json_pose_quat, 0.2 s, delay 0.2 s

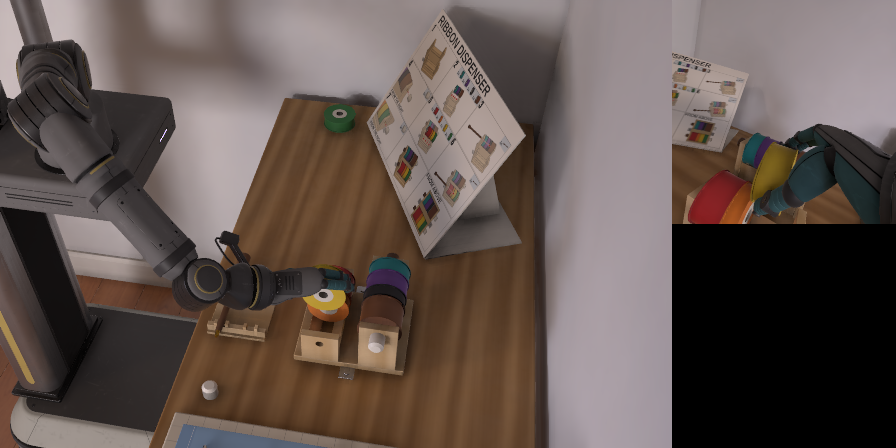R 560 -222 120, 28 57 -77, 94 0 34, 62, tips 12 2 106, 18 77 106, 3 77 105. Base. Camera 721 -986 1024, -13 70 -70, 98 18 0
{"arm": {"position": [0.560, -0.222, 0.120], "rotation": [0.092, -0.628, -0.702, -0.324], "gripper": 0.062, "thumb": [0.012, 0.002, 0.106], "index": [0.018, 0.077, 0.106], "middle": [0.003, 0.077, 0.105]}, "base": [0.000, 0.000, 0.000]}

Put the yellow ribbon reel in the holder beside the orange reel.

{"arm": {"position": [0.560, -0.218, 0.099], "rotation": [0.102, -0.627, -0.692, -0.344], "gripper": 0.048, "thumb": [0.016, 0.044, 0.099], "index": [0.017, 0.047, 0.102], "middle": [0.004, 0.062, 0.104]}}
